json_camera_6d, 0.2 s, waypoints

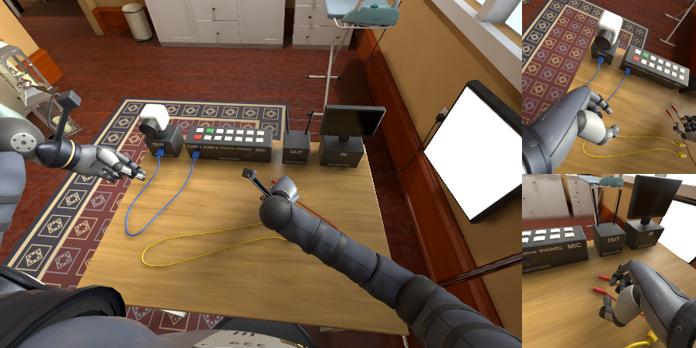R 29 54 710, -34 22 91, 70 -58 41, 11, tips 17 29 106, 18 66 107, 6 44 74, -10 40 66, -22 39 60. L -296 0 563, 74 49 46, 38 25 -89, 13, tips 15 -27 124, 15 -67 125, 6 -44 74, -10 -40 66, -21 -39 59. Base. Head 12 53. Camera 1409, -2 -59 -80
{"right": {"position": [0.029, 0.054, 0.710], "rotation": [-0.622, -0.781, -0.044, 0.703, -0.583, 0.408], "gripper": 0.011, "thumb": [0.017, 0.029, 0.106], "index": [0.018, 0.066, 0.107], "middle": [0.006, 0.044, 0.074], "ring": [-0.010, 0.040, 0.066], "little": [-0.022, 0.039, 0.060]}, "left": {"position": [-0.296, 0.000, 0.563], "rotation": [0.553, -0.833, 0.000, 0.382, 0.253, -0.889], "gripper": 0.013, "thumb": [0.015, -0.027, 0.124], "index": [0.015, -0.067, 0.125], "middle": [0.006, -0.044, 0.074], "ring": [-0.010, -0.040, 0.066], "little": [-0.021, -0.039, 0.059]}, "base": [0.000, 0.000, 0.000], "head": [0.216, 0.926]}

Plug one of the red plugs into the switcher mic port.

{"right": {"position": [0.027, 0.051, 0.717], "rotation": [-0.623, -0.781, -0.044, 0.703, -0.583, 0.408], "gripper": 0.011, "thumb": [0.017, 0.029, 0.106], "index": [0.018, 0.065, 0.107], "middle": [0.006, 0.043, 0.074], "ring": [-0.010, 0.040, 0.066], "little": [-0.021, 0.039, 0.060]}, "left": {"position": [-0.296, 0.000, 0.563], "rotation": [0.553, -0.833, -0.001, 0.381, 0.253, -0.889], "gripper": 0.014, "thumb": [0.015, -0.027, 0.124], "index": [0.015, -0.067, 0.125], "middle": [0.006, -0.044, 0.074], "ring": [-0.010, -0.040, 0.067], "little": [-0.021, -0.040, 0.059]}, "base": [0.000, 0.000, 0.000], "head": [0.216, 0.926]}
